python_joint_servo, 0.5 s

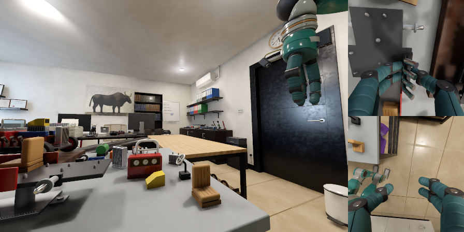R joints 126 105 -67 117 117 -106 115, 392 -348 216, 0 0 -100, 35 -94 0, 48, tips 0 -33 145, 12 32 147, -12 32 147. L joints 134 100 -103 106 -75 85 41, 474 396 98, 0 0 -100, 98 18 0, 13, tips 0 16 145, 12 -14 147, -12 -14 146. Torso joints 354. Base. Camera 178 -14 154, 99 -16 7, -16 -99 0
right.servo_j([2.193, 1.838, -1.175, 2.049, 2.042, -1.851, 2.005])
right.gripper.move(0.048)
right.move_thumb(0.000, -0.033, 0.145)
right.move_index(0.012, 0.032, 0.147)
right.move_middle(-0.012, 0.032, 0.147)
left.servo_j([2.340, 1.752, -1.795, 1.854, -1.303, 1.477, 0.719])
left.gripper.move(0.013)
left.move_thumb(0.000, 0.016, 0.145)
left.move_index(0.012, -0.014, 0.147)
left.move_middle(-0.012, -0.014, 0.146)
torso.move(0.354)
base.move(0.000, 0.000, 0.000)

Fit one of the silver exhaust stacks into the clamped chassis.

right.move_index(0.012, 0.032, 0.146)
right.move_middle(-0.012, 0.032, 0.146)
left.servo_j([2.351, 1.738, -1.833, 1.848, -1.300, 1.465, 0.730])
left.gripper.move(0.001)
left.move_thumb(0.000, 0.002, 0.139)
left.move_index(0.012, -0.002, 0.142)
left.move_middle(-0.012, -0.003, 0.142)
